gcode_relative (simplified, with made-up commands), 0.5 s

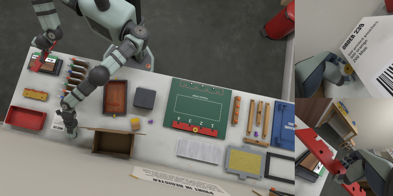R 380 -213 165, -1 -6 -100, 13 -99 6, 32, tips 13 8 104, 18 52 105, 4 53 105, -9 53 102. L 686 151 17, -1 0 -100, -94 -34 1, 28, tips 12 -11 104, 13 -68 106, 5 -36 62, -8 -34 55. Base. Camera 430 493 1097, -14 -8 -99, -54 84 1

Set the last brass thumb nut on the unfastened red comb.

T1 G91 G1 X0.0 Y0.0 Z0.0 A0.0 B0.0 C0.0 S17.3
T2 G91 G1 X0.0 Y0.0 Z0.0 A0.0 B0.0 C0.0 S18.6
T2 M100 (thumb) -0.1 -6.7 0.0
T2 M100 (index) 0.0 8.3 0.0
